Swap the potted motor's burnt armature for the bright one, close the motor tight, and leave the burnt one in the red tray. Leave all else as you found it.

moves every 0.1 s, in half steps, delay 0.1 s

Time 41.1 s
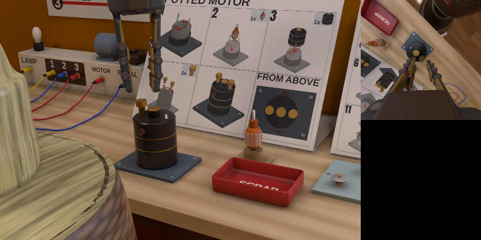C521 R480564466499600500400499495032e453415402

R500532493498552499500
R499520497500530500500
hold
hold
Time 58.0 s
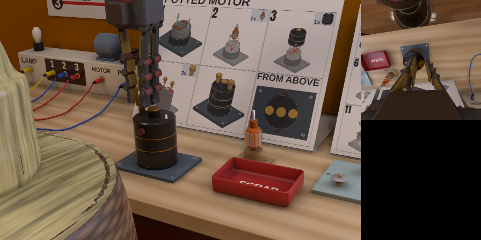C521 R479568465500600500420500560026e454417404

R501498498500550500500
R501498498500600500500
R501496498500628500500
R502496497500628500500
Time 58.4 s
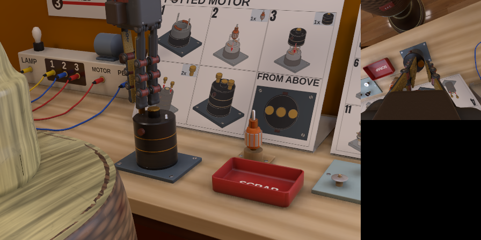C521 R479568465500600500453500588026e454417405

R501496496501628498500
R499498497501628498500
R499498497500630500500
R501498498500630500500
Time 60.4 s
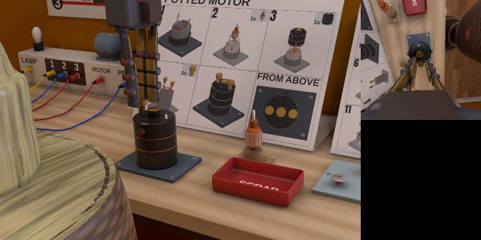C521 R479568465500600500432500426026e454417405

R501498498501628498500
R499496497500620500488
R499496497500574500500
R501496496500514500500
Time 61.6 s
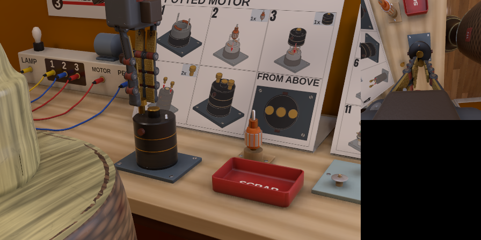C521 R479568465500600500462500408018e454417404

R501496498500370500500
R501496498500372500500
R501496498500372500500
R501496498500370500500
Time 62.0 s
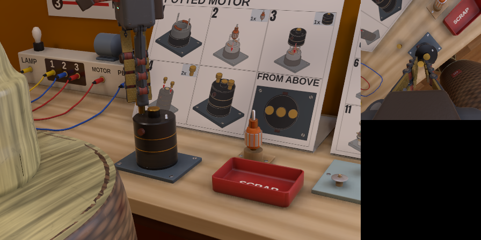C521 R479568465500600500539500408018e454417404

R501496498500370500500
R501496498500372500500
R501496498499372502500
R499496497499372502500
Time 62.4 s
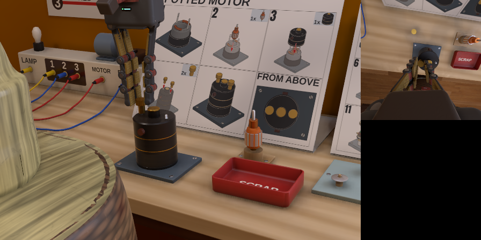C521 R479568465500600500596500473018e454417404

R499496497502370501500
R499496497502370501500
R499496497502372501500
R499496497500372500500
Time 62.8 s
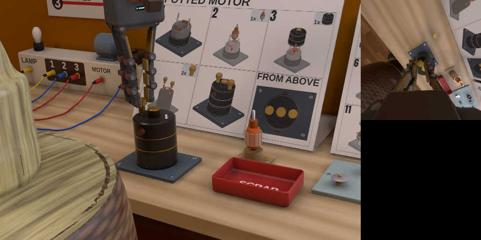C521 R479568465500600500574500567018e454417404

R501496496500372500500
R501498496499370502500
R501496496499372502500
R501496496500372500500
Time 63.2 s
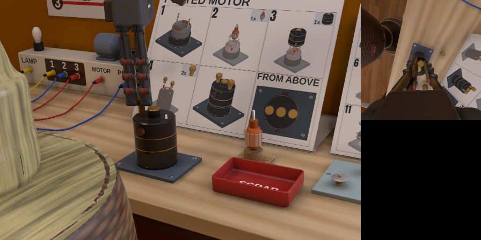C521 R479568465500600500494500600018e454417404

R501496496500370500500
R501498496500380500510
R501498496500426500508
R501498496500478500500
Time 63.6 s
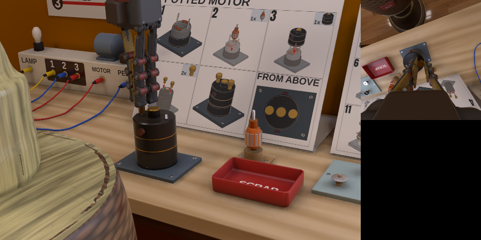C521 R479568465500600500422500562018e454417404

hold
hold
R501496498
hold
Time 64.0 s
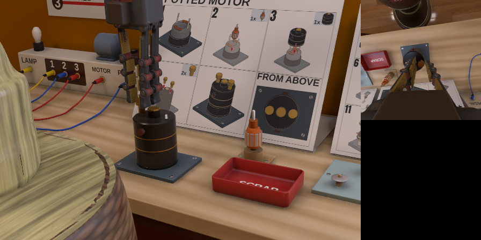C521 R479568465500600500420500560026e454417404

hold
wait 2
R501498498500548500500
R501498498500596500500
R499496497500624500500
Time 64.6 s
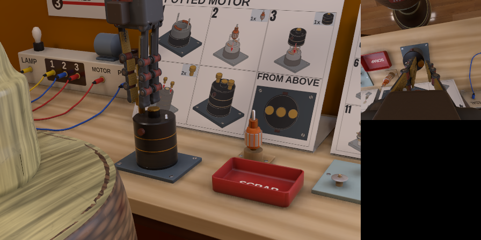C521 R479568465500600500434500575026e454417405

R501496496500626500500
R501496496500626500500
R501498498500624500500
R501498498501624498500
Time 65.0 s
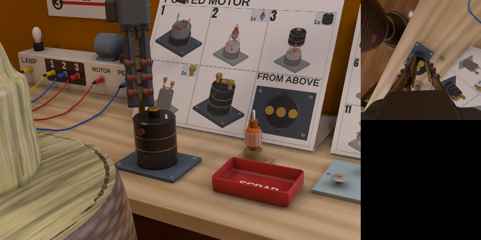C521 R479568465499600500516500599026e454417404

R501498498501624498500
R499496497500624500500
R499496497499624502500
R501496496500626500500
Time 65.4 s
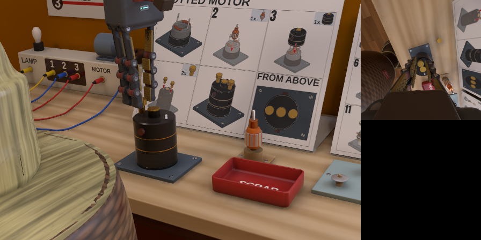C521 R479568465500600500585500552026e454417404

R502498497498626499500
R499498497498624499500
R499498497500624500500
R499496497500624500500
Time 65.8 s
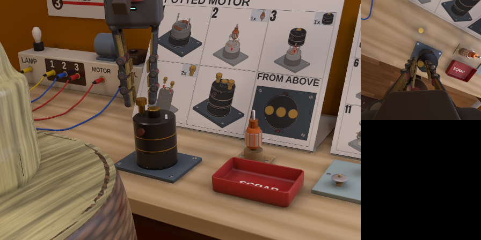C521 R479568465500600500598500479026e454417405

R502496497500624500500
R502496497500624500500
R501498498500626500500
R499498497500626500500
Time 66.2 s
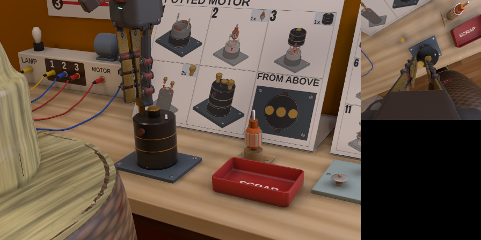C521 R479568465500600500547500412026e454417405

R499498497500616500488
R499496497500570500500
R499496497500514500500
R501496498500448500500
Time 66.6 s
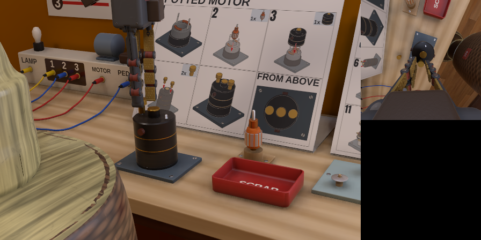C521 R479568465499600500475500403026e454417405

R502496497500404500500
R502498497502380501500
R501496498502376501500
R501496498502374501500
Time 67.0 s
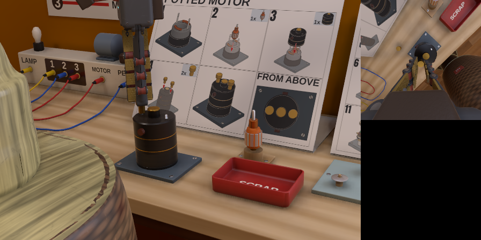C521 R479568465499600500539500408018e454417405

R501496498500374500495
R499496497502376501500
R499496497502376501500
R499496497502376501500
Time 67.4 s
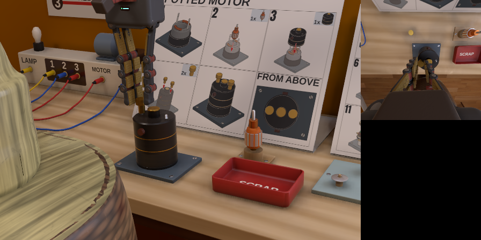C521 R479568465500600500592500460018e454417405

R499498497500374500500
R501496496500374500500
R501496496502376501500
R501496496502376501500
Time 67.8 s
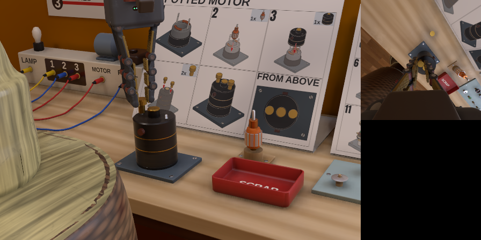C521 R479568465500600500584500554018e454417404

R501496496500376500500
R501494496500374500500
R501494496500374500500
R501494496500376500500
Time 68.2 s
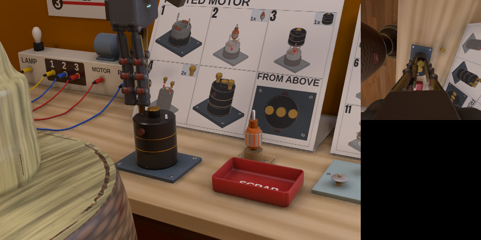C521 R479568465500600500513500599018e454417404

R499494497500376500500
R502494497500376500500
R502496497500382500500
R501496498502422501500
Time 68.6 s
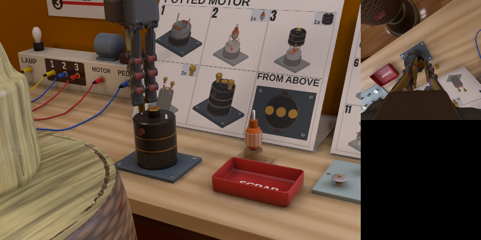C521 R479567465500600500433500574018e454417404

R499496497500468500500
hold
hold
hold
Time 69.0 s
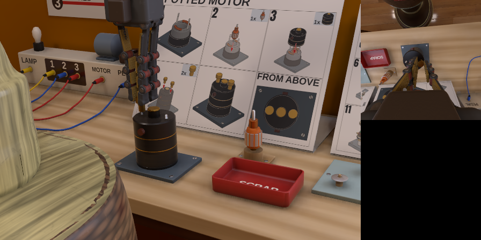C521 R479567465500600500417500556018e454417404

R499480502500524500500
R492466512500550500500
R477466537500576500500
R458482564500594500500
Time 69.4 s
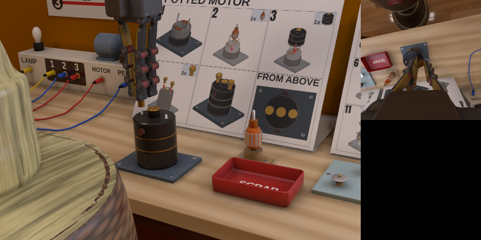C521 R479564466500600500427500569018e453416402

R451504575500608500500
R453524572500614500500
R466550549502618501500
R479574527503620499500
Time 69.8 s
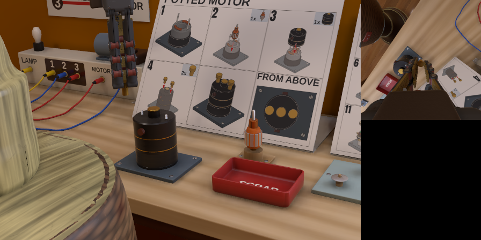C521 R470564480500600499490501599018e451418412

R490592508503616499500
R497598501503610499500
R502584497503588499500
R503562495503560499500
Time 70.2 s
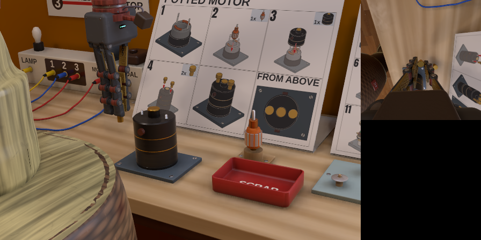C521 R467584485500600499571501571018e453430428

R502538494502532501500
R499524494
R501514496
hold
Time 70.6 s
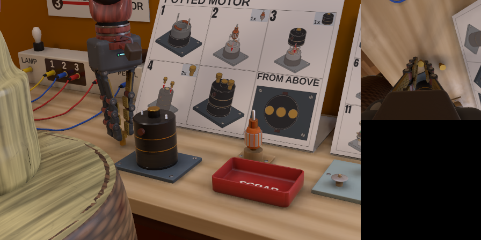C521 R467592484499600500583501555018e454433431

hold
R501498498501500498514
hold
hold
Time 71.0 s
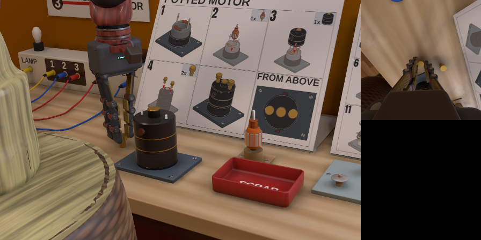C521 R467593484500600500583500555018e454434431

hold
hold
hold
hold
